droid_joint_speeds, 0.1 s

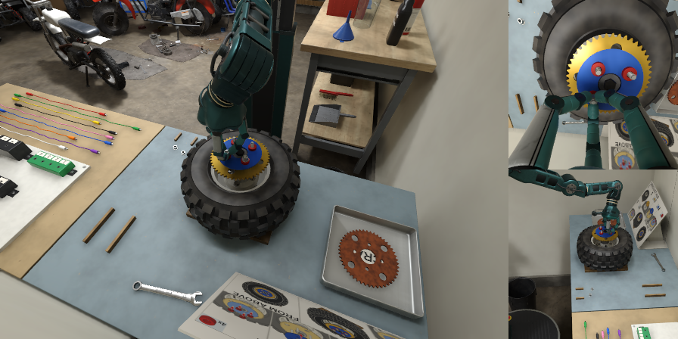R joints -9 55 30 -32 -110 -55, 595 30 216, 0 0 -100, 50 87 0, 8, tips 0 -12 152, 10 6 152, -12 7 152. Torso joints 835. Base. Camera 962 175 615, -63 -13 -77, -22 98 1

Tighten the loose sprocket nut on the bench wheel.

[-0.03, -0.43, 0.94, -0.25, -0.05, -0.78, 0.94, 0.000, 0.000, 0.000, 0.023, 0.002, 0.001, -0.020, 0.000, 0.000, 0.000, 0.000, 0.000, 0.00]
